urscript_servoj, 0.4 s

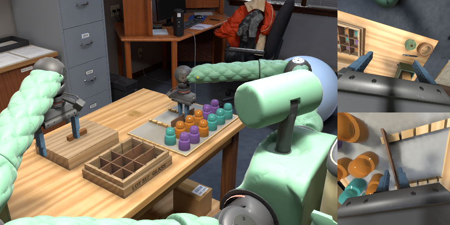R joints 118 71 -120 103 -82 85 -58, 722 -529 53, 0 0 -100, 100 -4 0, 24. L joints 127 57 -98 115 118 -103 60, 610 276 326, 0 0 -100, 0 100 0, 110. Torso joints 491. Base. Camera -214 875 883, 53 -73 -43, -81 -58 -2
servoj([2.0635, 1.2337, -2.0880, 1.7990, -1.4325, 1.4835, -1.0171]) # right
rq_move(200) # right
servoj([2.2207, 1.0018, -1.7051, 2.0147, 2.0629, -1.7913, 1.0451]) # left
rq_move(0) # left
set_torso([0.491])
set_base([0.000, 0.000, 0.0000])

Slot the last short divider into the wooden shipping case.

servoj([2.0537, 1.2339, -2.0881, 1.7997, -1.4365, 1.4740, -1.0161]) # right
rq_move(255) # right
set_base([0.000, 0.000, -0.0001])
